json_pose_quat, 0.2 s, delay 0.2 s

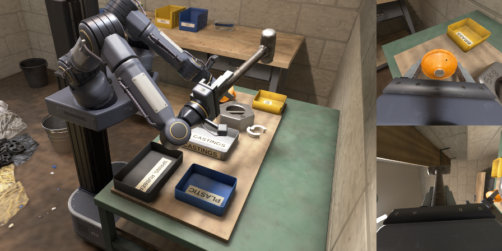R 610 -205 1173, 28 89 37, 4 38 -93, 25. L 499 158 949, 48 65 -59, 79 -61 -3, 83. Base. Camera 812 -927 1501, -34 77 -55, 90 43 4
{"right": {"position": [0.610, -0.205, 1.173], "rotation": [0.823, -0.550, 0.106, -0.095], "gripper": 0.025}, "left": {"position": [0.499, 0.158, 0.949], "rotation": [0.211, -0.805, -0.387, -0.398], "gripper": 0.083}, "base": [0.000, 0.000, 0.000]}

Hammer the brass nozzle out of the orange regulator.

{"right": {"position": [0.610, -0.205, 1.177], "rotation": [0.838, -0.527, 0.099, -0.098], "gripper": 0.000}, "left": {"position": [0.498, 0.159, 0.940], "rotation": [0.212, -0.805, -0.385, -0.399], "gripper": 0.102}}
